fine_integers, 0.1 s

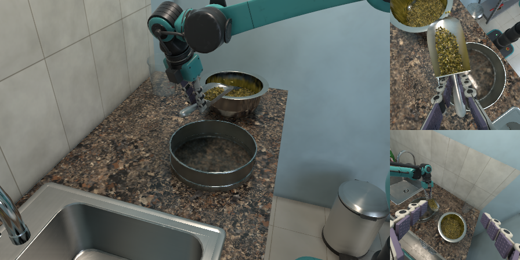R 446 -263 577, 81 28 -51, 38 -92 9, 116. L 674 14 177, -20 -31 -93, -92 38 7, 16. Camera 462 721 599, 24 -79 -57, -95 -30 1
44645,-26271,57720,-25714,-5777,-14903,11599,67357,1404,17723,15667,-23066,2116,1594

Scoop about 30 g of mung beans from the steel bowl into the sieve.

44628,-26268,57727,-25720,-5779,-14918,11600,68341,8694,17710,15647,-24376,1420,5
